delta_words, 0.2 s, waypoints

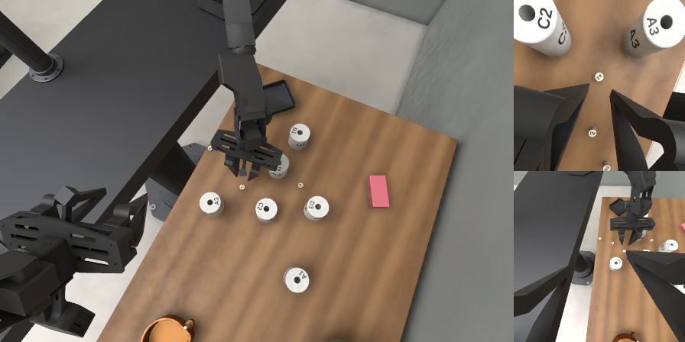R -201 370 76, 19 75 63, 98 -12 -15, 66. L -48 626 189, -12 95 -29, -93 -1 36, 27. Camera 676, -2 95 30, 100 3 0

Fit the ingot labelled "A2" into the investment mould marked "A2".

R tipaway 0 L left 5 down 5 near 15 tipaway 3 ccw 2 tipright 2
